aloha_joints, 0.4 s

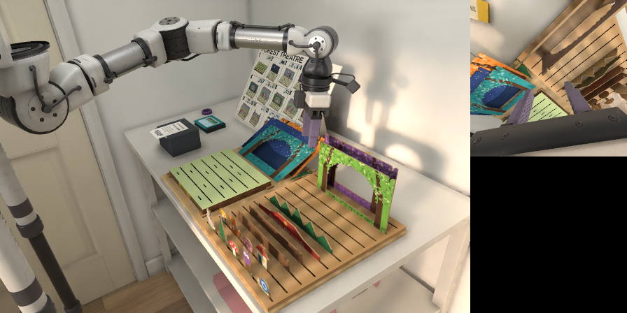R joints -21 98 95 77 -105 -91 -27, 793 -180 175, -13 0 -99, -46 -88 6, 58. Torso joints 681. Base. Camera 275 -786 591, 39 77 -50, 86 -50 -9
[-0.367, 1.712, 1.659, 1.337, -1.834, -1.589, -0.470, 0.53, 0.681, 0.000, 0.000, 0.000]

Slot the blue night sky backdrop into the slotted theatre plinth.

[-0.419, 1.662, 1.629, 1.347, -1.807, -1.627, 0.113, 0.53, 0.681, 0.000, 0.000, 0.000]
